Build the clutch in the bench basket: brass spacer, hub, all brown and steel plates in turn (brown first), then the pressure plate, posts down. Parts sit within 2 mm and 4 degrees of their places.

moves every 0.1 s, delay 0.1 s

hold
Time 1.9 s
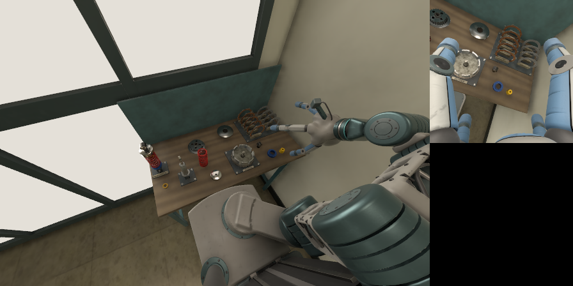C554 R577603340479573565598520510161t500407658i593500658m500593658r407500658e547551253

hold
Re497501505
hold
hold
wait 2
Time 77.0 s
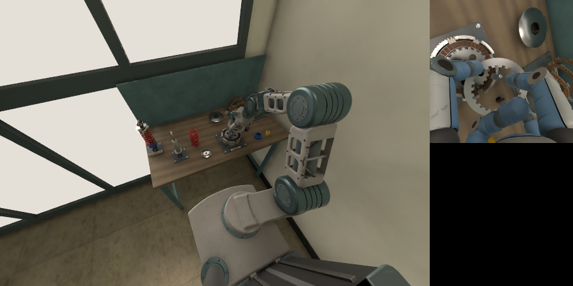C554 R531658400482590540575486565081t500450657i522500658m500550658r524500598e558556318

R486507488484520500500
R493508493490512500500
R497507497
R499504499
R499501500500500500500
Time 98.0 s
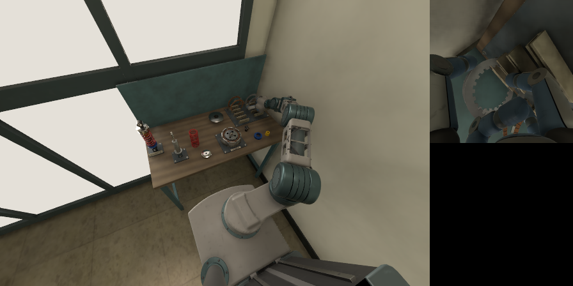C554 R575674466476561576409513461104t500438658i522500658m500560658r524500598e581601355

Rt500513500m500488500
hold
Rm500489500
Rt500510499m500488499
Rt500509499m500488499
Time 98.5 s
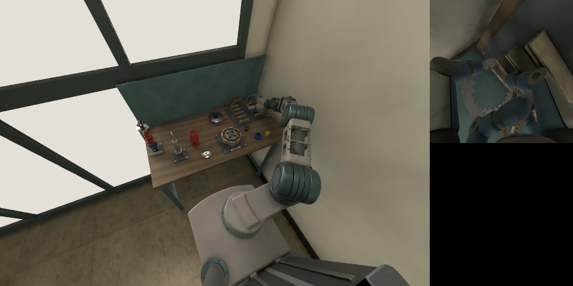C554 R575675466476561576409513461085t500448658i522500658m500552658r524500598e581601355

Rt500510499m500487498
hold
Rt500510498
hold
Rt500510497
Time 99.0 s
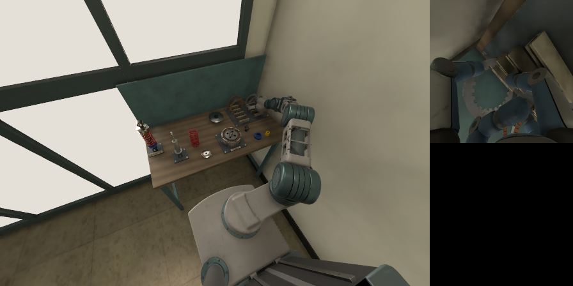C554 R575675466476561576409513461081t500451658i522500658m500551658r524500598e581601355

hold
hold
hold
R499498500
R499495500
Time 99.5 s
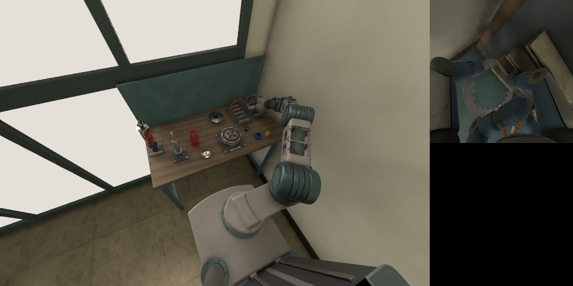C554 R575675466476561576409513461082t500450657i522500658m500551658r524500598e581601355

R500490501
R500485500
R500480498500502501500
R498476495499503504500
R495476488496507510500
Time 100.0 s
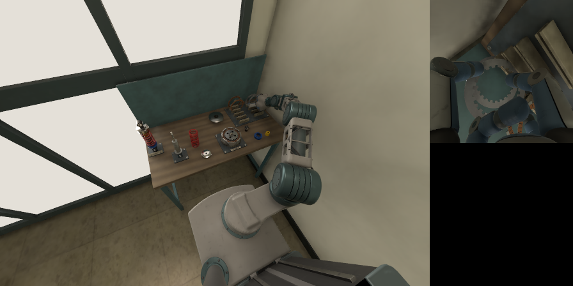C554 R574669466476561576409513461082t500451657i522500658m500551658r524500598e581597354

R490479482494513517500
R483483474492519524500
R479488468490523530500
R476491465488526534500e490474475
R475494464486527535500
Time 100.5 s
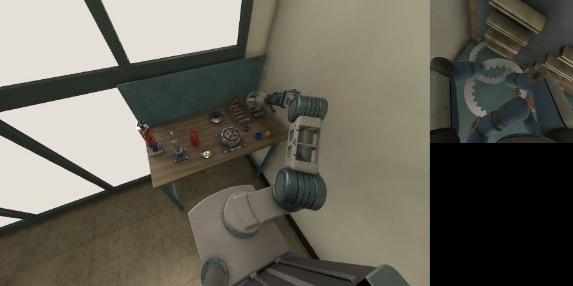C554 R569659457476561576403483483081t500451657i522500658m500551658r524500598e578583345

R475496464485528535500
R475498464485528534500
R475500464484529534500
R474500464483529533500
R475501464483529532500
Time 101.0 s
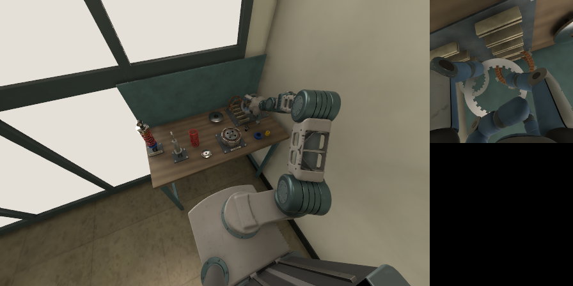C554 R555656436475564572444429543081t500451657i522500658m500551658r524500598e571569333

R475502464483530532500e488485480
R475501465483531531500
R475500465482531529500
R475500467479531525500
R476501469475532521500
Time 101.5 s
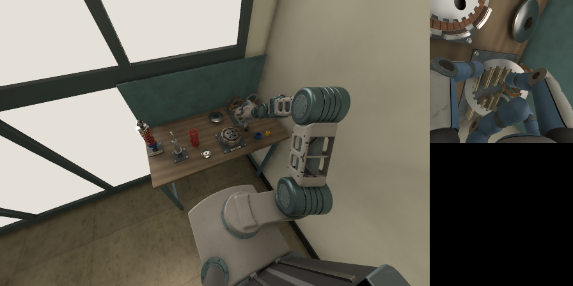C554 R543657419475570566512434574081t500452657i522500658m500551658r524500598e565560323

R476500470472533517500
R477500472470533512500
R478501474471533508500
R480503477474532505500
R484505481479526502500
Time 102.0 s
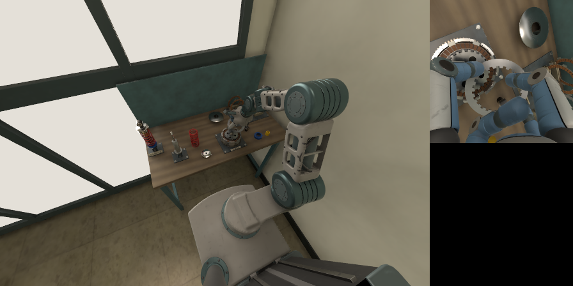C554 R530657400484591538576486564081t500452657i522500658m500551658r524500598e556554320

R489507487485519500500
R494508493492510500500
R497507498497504500500e498507504
R499504499e499504502
Re500502500
